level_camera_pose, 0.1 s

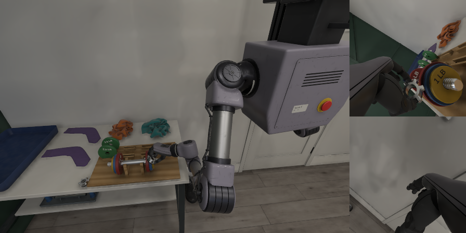R 620 623 1121, 0 100 0, -22 0 98, 96, tips 15 -12 123, 26 105 124, 5 106 125, -16 106 122, -40 102 103. L -135 627 633, -62 78 -9, 72 52 -46, 20, tips 13 -22 124, 22 -69 125, 5 -45 63, -12 -43 56, -28 -40 51. Base. Camera 1590, -1 51 86, 100 2 0
R655656530500600500478500598096t500500500i500500500m500500500r500500500l500500500 L466657408438578491572552454020t500500500i500500500m500500500r500500500l500500500 B500500500

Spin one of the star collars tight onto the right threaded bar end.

L471657413429570489563555445004t508463486i497535484l500501501
